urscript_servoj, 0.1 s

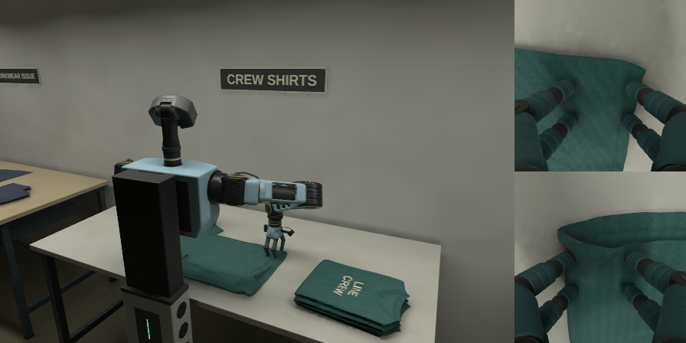R joints 76 57 -109 106 73 -63 -120, 416 -247 17, 0 0 -100, -100 9 0, 44, tips 18 -31 131, 19 30 131, -19 30 131, -19 -30 131. L joints 77 26 -105 60 -91 65 7, 563 195 16, 1 0 -100, 87 -49 0, 44, tips 18 30 131, 19 -30 131, -19 -30 131, -19 30 131. Torso joints 743. Base. Camera -982 -782 865, 87 39 -30, 40 -92 -2
servoj([1.3291, 0.9874, -1.8966, 1.8454, 1.2720, -1.1060, -2.0981]) # right
rq_move(154) # right
set_thumb([0.018, -0.031, 0.131]) # right
set_index([0.019, 0.030, 0.131]) # right
set_middle([-0.019, 0.030, 0.131]) # right
set_ring([-0.019, -0.030, 0.131]) # right
servoj([1.3353, 0.4566, -1.8406, 1.0490, -1.5819, 1.1385, 0.1156]) # left
rq_move(154) # left
set_thumb([0.018, 0.030, 0.131]) # left
set_index([0.019, -0.030, 0.131]) # left
set_middle([-0.019, -0.030, 0.131]) # left
set_ring([-0.019, 0.030, 0.131]) # left
set_torso([0.743])
set_base([0.000, 0.000, 0.0000])

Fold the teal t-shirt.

servoj([1.3222, 0.9889, -1.8984, 1.8436, 1.2678, -1.0945, -2.0989]) # right
rq_move(227) # right
set_thumb([0.018, -0.013, 0.126]) # right
set_index([0.019, 0.006, 0.123]) # right
set_middle([-0.019, 0.005, 0.123]) # right
set_ring([-0.019, -0.005, 0.123]) # right
servoj([1.3298, 0.4554, -1.8424, 1.0447, -1.5817, 1.1365, 0.1129]) # left
rq_move(214) # left
set_thumb([0.018, 0.016, 0.128]) # left
set_index([0.019, -0.010, 0.125]) # left
set_middle([-0.019, -0.010, 0.125]) # left
set_ring([-0.019, 0.009, 0.125]) # left
set_base([0.000, 0.000, 0.0002])
